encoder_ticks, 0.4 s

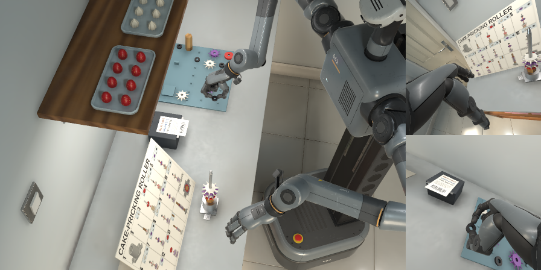R joints 53 96 -106 131 4 -45 135, 446 -312 898, 7 22 -97, 84 -53 -6, 7, tips 17 29 107, 25 61 109, 6 44 68, -13 41 60. L joints 22 93 -35 131 50 -54 61, 530 301 1049, 1 0 -100, -100 0 -1, 96, tips 17 13 122, 29 -106 123, 6 -107 125, -18 -107 121. Torso joints 736. Base. Camera 841 835 2437, -16 -53 -83, -96 28 1
2656,3140,844,3533,2093,1532,3580,7,17,29,107,25,61,109,6,44,68,-13,41,60,2293,3102,1649,3539,2615,1432,2743,96,17,13,122,29,-106,123,6,-107,125,-18,-107,121,736,0,0,2048

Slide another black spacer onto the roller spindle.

2797,3012,862,3544,2282,1398,3528,4,17,30,107,25,59,108,6,44,69,-13,41,60,2293,3103,1650,3540,2616,1433,2743,96,17,13,122,29,-106,123,6,-107,125,-18,-107,121,736,0,0,2048
